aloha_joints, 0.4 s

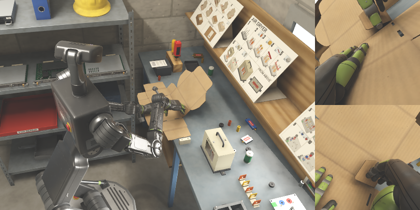R joints 40 4 -47 87 -1 -82 61, 573 5 893, 15 13 -98, 97 -20 12, 79, tips 15 -1 125, 21 92 125, 4 94 125, -12 95 122, -27 95 107. L joints 16 25 -46 97 -23 -44 60, 528 103 794, 45 -7 -89, -88 11 -46, 30, tips 57 -104 74, 27 -144 96, 5 -153 102, -18 -145 97, -39 -123 85. Torso joints 456. Base. Camera -280 -985 2121, 44 60 -67, 83 -56 4
[0.272, 0.432, -0.799, 1.699, -0.393, -0.770, 1.045, 0.32, 0.057, -0.104, 0.074, 0.027, -0.144, 0.096, 0.005, -0.153, 0.102, -0.018, -0.145, 0.097, -0.039, -0.123, 0.085, 0.705, 0.068, -0.824, 1.513, -0.018, -1.423, 1.070, 0.82, 0.015, -0.001, 0.125, 0.021, 0.092, 0.125, 0.004, 0.094, 0.125, -0.012, 0.095, 0.122, -0.027, 0.095, 0.107, 0.456, 0.000, 0.000, 0.000]

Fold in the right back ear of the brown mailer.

[0.271, 0.443, -0.803, 1.705, -0.374, -0.781, 1.033, 0.29, 0.057, -0.103, 0.075, 0.027, -0.143, 0.096, 0.006, -0.148, 0.107, -0.017, -0.143, 0.100, -0.040, -0.122, 0.085, 0.776, 0.080, -0.831, 1.589, 0.094, -1.524, 0.962, 0.83, 0.015, 0.000, 0.124, 0.022, 0.094, 0.126, 0.004, 0.094, 0.125, -0.012, 0.095, 0.122, -0.027, 0.095, 0.107, 0.455, 0.000, 0.000, 0.000]
